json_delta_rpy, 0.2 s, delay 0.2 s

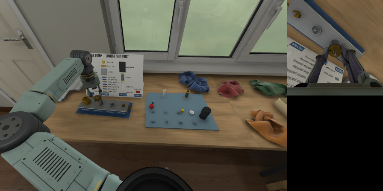R 656 407 840, 0 0 -100, -72 69 0, 36. Base. Camera 236 18 1320, 70 16 -69, 22 -98 0

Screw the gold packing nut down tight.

{"arm": {"position": {"x": 0.3, "y": -0.2, "z": -0.2}, "rotation": {"roll": 0.0, "pitch": 0.0, "yaw": -3.6}, "grip": 0.21}}
